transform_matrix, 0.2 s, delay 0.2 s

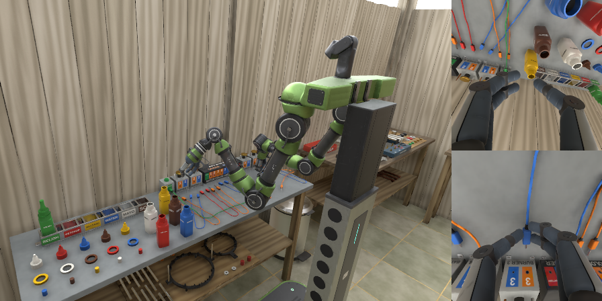R 595 -210 57, 7 7 -100, -17 98 5, 6, tips 0 -13 144, 12 10 146, -12 11 146. L 481 460 271, 43 12 -90, -20 98 3, 22, tips 0 20 145, 12 -19 147, -12 -19 147. Base. Camera -559 1152 902, 69 -62 -38, -65 -76 5
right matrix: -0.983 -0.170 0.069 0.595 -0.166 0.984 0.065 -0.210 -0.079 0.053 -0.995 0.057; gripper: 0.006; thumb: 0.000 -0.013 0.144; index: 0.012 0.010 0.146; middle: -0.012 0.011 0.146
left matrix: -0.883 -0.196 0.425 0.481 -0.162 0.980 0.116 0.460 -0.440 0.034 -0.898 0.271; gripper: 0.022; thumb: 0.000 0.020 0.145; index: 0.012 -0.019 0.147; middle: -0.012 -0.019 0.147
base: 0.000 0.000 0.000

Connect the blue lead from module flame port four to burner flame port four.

right matrix: -0.986 -0.150 0.070 0.627 -0.139 0.979 0.149 -0.270 -0.091 0.137 -0.986 0.081; gripper: 0.000; thumb: 0.000 0.004 0.137; index: 0.012 -0.004 0.140; middle: -0.012 -0.003 0.140
left matrix: -0.883 -0.196 0.425 0.481 -0.162 0.980 0.117 0.460 -0.440 0.034 -0.898 0.271
